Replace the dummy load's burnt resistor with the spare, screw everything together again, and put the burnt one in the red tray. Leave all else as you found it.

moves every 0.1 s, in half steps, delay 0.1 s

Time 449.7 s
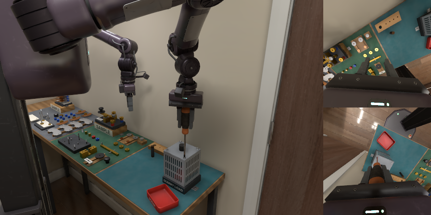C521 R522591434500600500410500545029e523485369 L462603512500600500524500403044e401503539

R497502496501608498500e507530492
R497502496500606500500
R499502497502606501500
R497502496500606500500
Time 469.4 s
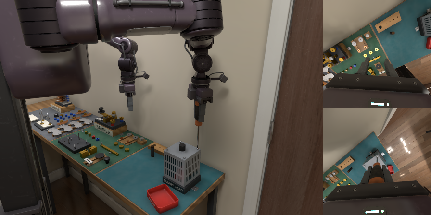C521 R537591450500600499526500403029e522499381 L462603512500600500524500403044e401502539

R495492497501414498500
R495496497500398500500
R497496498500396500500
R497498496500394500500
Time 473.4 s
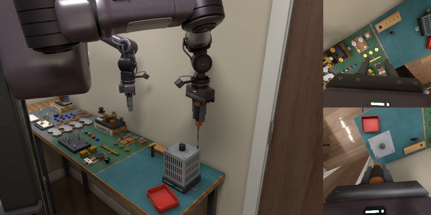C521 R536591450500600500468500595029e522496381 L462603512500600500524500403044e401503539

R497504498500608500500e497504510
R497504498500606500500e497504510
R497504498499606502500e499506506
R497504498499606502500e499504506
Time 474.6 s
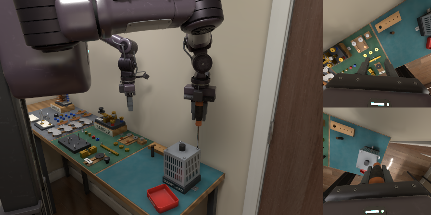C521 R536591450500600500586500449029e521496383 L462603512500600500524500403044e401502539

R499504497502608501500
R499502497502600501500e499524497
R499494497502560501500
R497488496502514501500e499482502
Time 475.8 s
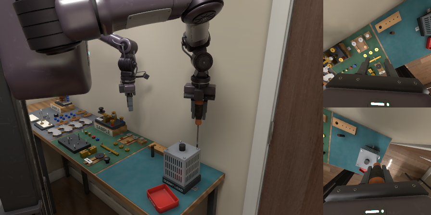C521 R536590450500600500600500494029e520488384 L462603512500600500524500403044e401503539

R496498495501394498500
R496498495500394500500e485468519
R498498495500394500500e488478518
R500498496500394500500e494494510
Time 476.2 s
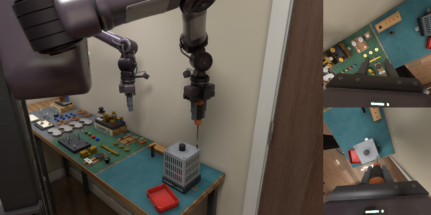C521 R536590450500600500573500569029e517482386 L462603512500600500524500403044e401503539

R498498495500396500500e497500505
R500496496501396498500e499500502
R500498496501394498500e500504504
R498498495500394500500e500504504
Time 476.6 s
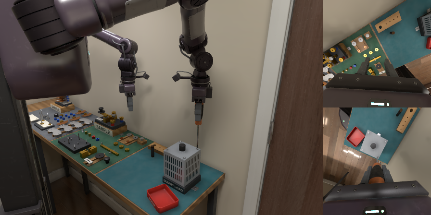C521 R536590450500600500500500600029e517481386 L462603512500600500524500403044e401503539

R498498495500394500500e499504506
R500498496500394500500e498500503
R502498497500394500500e499504506
R501498498500394500500e501506503
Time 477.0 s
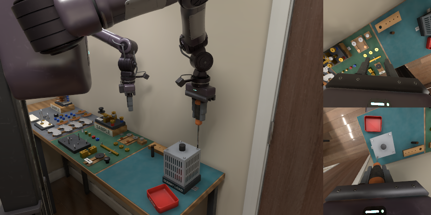C521 R536590449500600500427500568029e517481386 L462603512500600500524500403044e401503539

R499498497502394501500e500504504
R499498497500394500500e499506506
R499498497500394500500e498504508
R498498499500402500500e498504508
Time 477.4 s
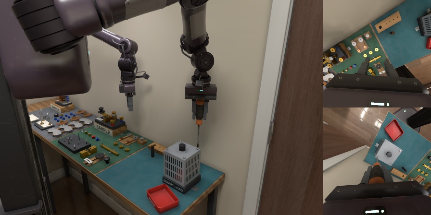C521 R536590450500600500400500494029e517481386 L462603512500600500524500403044e401503539

R501498498500440500500
R499498497500480500500
hold
R497498496
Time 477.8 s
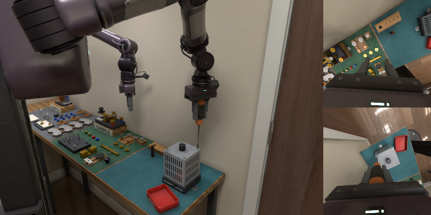C521 R537590450500600500409500458029e517481387 L462603512500600500524500403044e401503539

R497500496
R497508496502502501500
R497512496500512500500
R498508495500548500500
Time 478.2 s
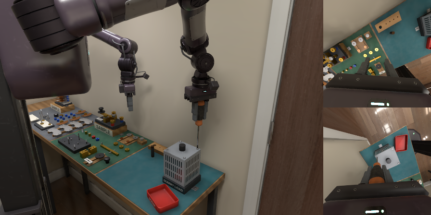C521 R536592450500600500408500461029e517482387 L462603512500600500524500403044e401503539

R498504495500586500500
R498504495500602500500
R498504495500604500500
R497504494500606500500
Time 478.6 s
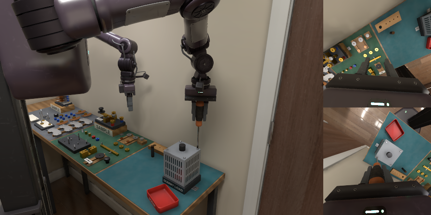C521 R536592450500600500405500531029e520489384 L462603512500600500524500403044e401503539

R496504495500606500500
R496504495500606500500
R496504495500606500500
R497504496500606500500e500516504
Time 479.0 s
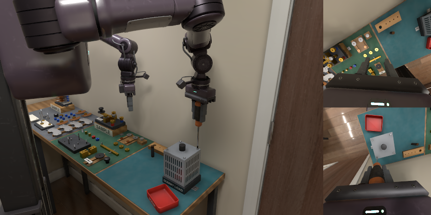C521 R536592450500600500457500590029e522496381 L462603512500600500524500403044e401503539

R497504496500604500500e499506506
R497504498500604500500e497502510
R497504498500606500500e499506506
R497504498499606502500e498506508
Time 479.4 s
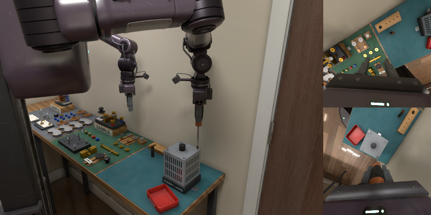C521 R536592450501600500535499594029e522496381 L462603512500600500524500403044e401502539

R497504498499604502500e498504508
R497504498500604500500e500508504
R497504498500606500500e500506504
R499504497502606501500e499504506
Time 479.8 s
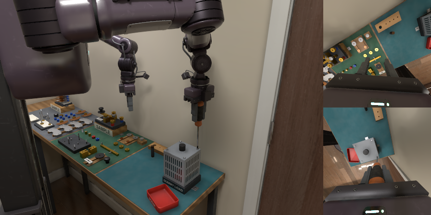C521 R536592450501600500592499540029e522496382 L462603512500600500524500403044e401502539

R499504497502604501500e499504506
R499504497502604501500e498502508
R499504497502606501500e499506506
R499504497502606501500e499506506
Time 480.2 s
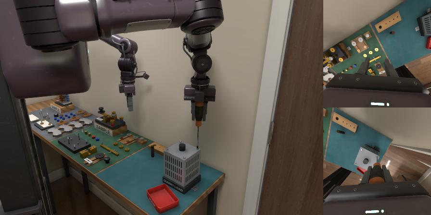C521 R536592450501600500593500462029e522496382 L462603512500600500524500403044e401502539

R499504497502604501500
R499504497502604501500e501522498
R499502497502598501500
R499496497502562501500
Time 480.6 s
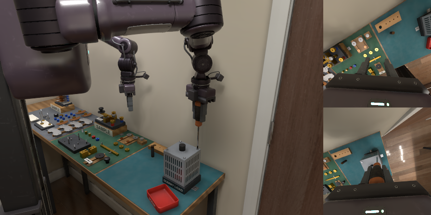C521 R536592450500600500540500408029e522499382 L462603512500600500524500403044e401503539

R499488497502514501500
R497488498502458501500
R495494497501412498500
R495496497501394498500
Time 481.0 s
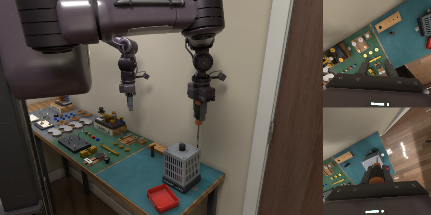C521 R536590450500600500562500421029e522497381 L462603512500600500524500403044e401503539

R495496497500392500500
R497498498500392500500
R497500496500394500500
R497498496501392498500e490470517
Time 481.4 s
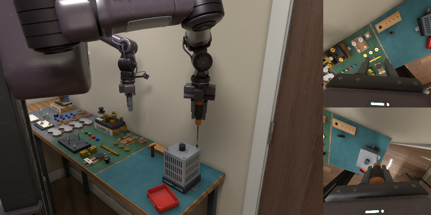C521 R536590450500600500600501492029e521493383 L462603512500600500524500403044e401503539

R496498495501392498500
R497496494500392500500
R497498494500392500500e487472520
R498498495501392498500
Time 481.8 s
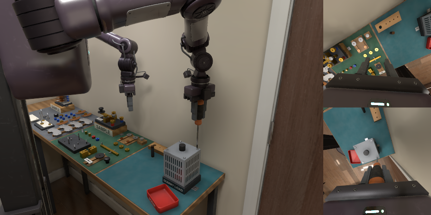C521 R536590450500600500573500569029e519485385 L462603512500600500524500403044e401503539

R498498495501392498500
R498498495500394500500e491486511
R498498495500392500500e497498505
R500498496500392500500e502508501
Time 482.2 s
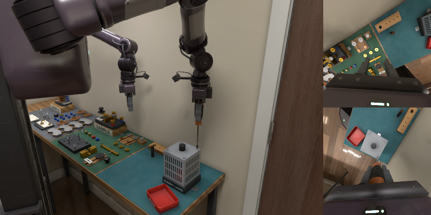C521 R535590450500600500498500600029e517481386 L462603512500600500524500403044e401503539

R500498496500400500500e501506503
R499498497500438500500
hold
hold
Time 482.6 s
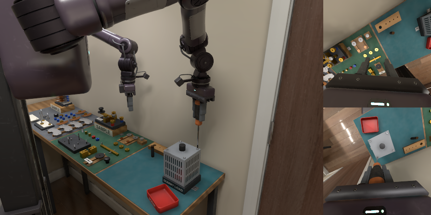C521 R536590449500600500452500588029e517481387 L462603512500600500524500403044e401502539

hold
R498506495503502499500
R498512495503512499500
R497510496500542500500
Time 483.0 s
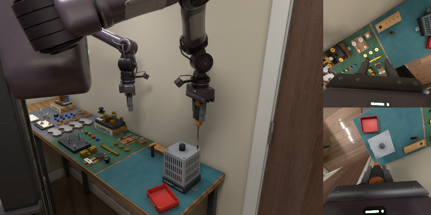C521 R536592449500600501455499589029e518482386 L462603512500600500524500403044e401502539

R497502498499574502500
R497502498500588500500
R497502496499588502500
R499502497499574502500
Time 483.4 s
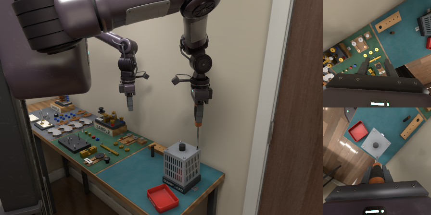C521 R536592450500600500514500599029e520488384 L462603512500600500524500403044e401502539

R497502496500560500500
R497502496500556500500
R497502496502556501500
R497502496502556501500
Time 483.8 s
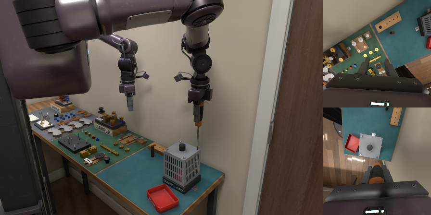C521 R536592450501600500555499583029e521492382 L462603512500600500524500403044e401502539

R497502496500554500500e500514504
R497502496499554502500
R497502496499556502500
R497502496499556502500
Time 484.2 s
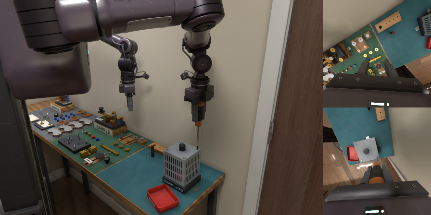C521 R536592450501600500584499555029e521495382 L462603512500600500524500403044e401503539

R497502496502556501500
R497502496502558501500e499502506
R499502497501554503500
R497502498499542502500
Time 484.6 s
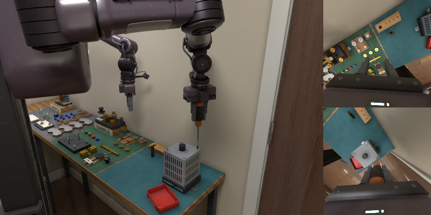C521 R536592450500600501598500518029e522496382 L462603512500600500524500403044e401502539

R497502498500528500500
R497502496502522501500
R497502496502522501500e498504503
R497502496502522501500
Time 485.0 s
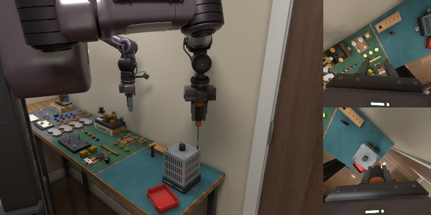C521 R536592450501600500600499501029e522497382 L462603512500600500524500403044e401502539

R497502498500524500500e498498508
R498502499499538502500e497494510
R499502497501548503500
R499502497502542501500
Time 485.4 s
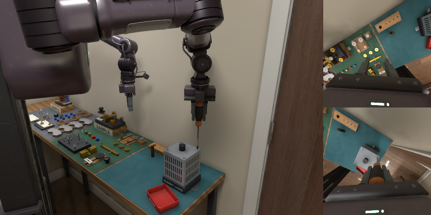C521 R536592450500600500597500478029e521496382 L462604512500600500524500403044e401503539

R497502496502530501500
R499498497500492500500
hold
R497498496500494500500
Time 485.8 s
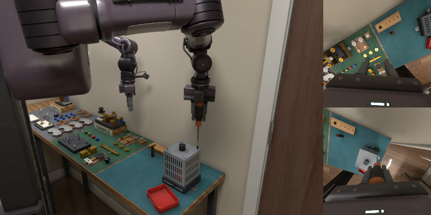C521 R536592450500600500597500475029e521497382 L462603512500600500524500403044e401503539

R497498496
hold
R497500496500504500500
R497502496502514501500
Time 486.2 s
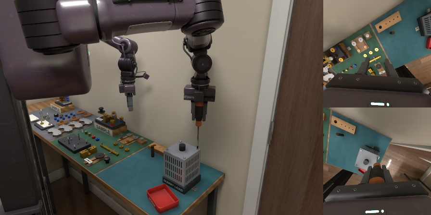C521 R536592450501600500597499474029e522497382 L462603512500600500524500403044e401503539

R499504497502522501500e498496508
R499504497502524501500 Le506500501
R497504498500522500500e498500508
R497504498500516500500 Le502506501
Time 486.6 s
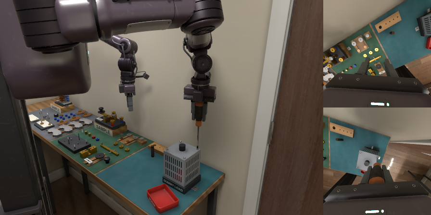C521 R536592450501600500592499461029e521496382 L462603512500600500524500403044e401502539

hold
hold
hold
R497500496501502503500
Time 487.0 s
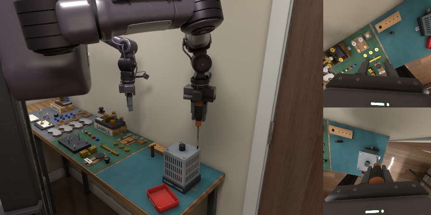C521 R536592451501600500591499460029e521496382 L462603512500600500524500403044e401503539

R497498496501498503500
R497494496
R497490496500496500500
R496488495
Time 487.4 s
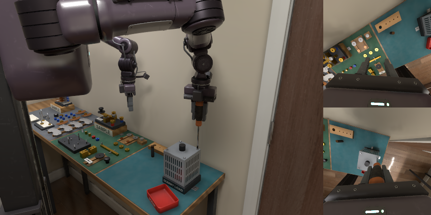C521 R536591451500600500592500461029e521496382 L462603512500600500524500403044e400503539

R497490496500496500500
R499496497500486500500e497488505
R499498497500470500500
R497494498500440500500
